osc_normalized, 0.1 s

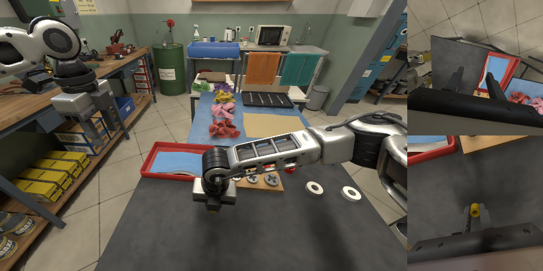R 357 -29 71, 5 -1 -100, -10 -99 0, 19. L 437 253 297, 0 -1 -100, 99 -10 0, 50. Base. Head 0 39. Camera 126 0 543, 78 0 -63, 0 -100 0

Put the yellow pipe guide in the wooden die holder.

[0.118, -0.027, -0.001, 0.000, 0.000, 0.000, 1.00, 0.000, 0.000, 0.000, 0.000, 0.000, 0.000, 0.08, 0.000, 0.000, 0.000, 0.000, 0.000]
